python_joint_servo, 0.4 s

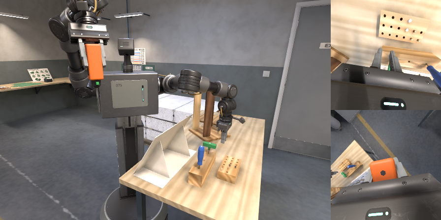R joints 148 6 -125 59 -75 48 127, 614 -142 602, 42 12 -90, 27 -96 0, 42. L joints 103 -6 104 113 70 8 24, 418 491 161, -3 4 -100, 65 -76 -5, 21. Torso joints 746. Base. Camera 1234 -88 636, -92 26 -30, 27 96 1
right.servo_j([2.581, 0.098, -2.187, 1.033, -1.301, 0.839, 2.222])
right.gripper.move(0.042)
left.servo_j([1.797, -0.102, 1.818, 1.969, 1.230, 0.140, 0.417])
left.gripper.move(0.021)
torso.move(0.746)
base.move(0.000, 0.000, 0.000)

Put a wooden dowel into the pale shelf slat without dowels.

right.servo_j([2.584, 0.096, -2.188, 1.031, -1.302, 0.843, 2.220])
right.gripper.move(0.032)
left.servo_j([1.708, -0.141, 1.940, 1.745, 1.192, 0.081, 0.497])
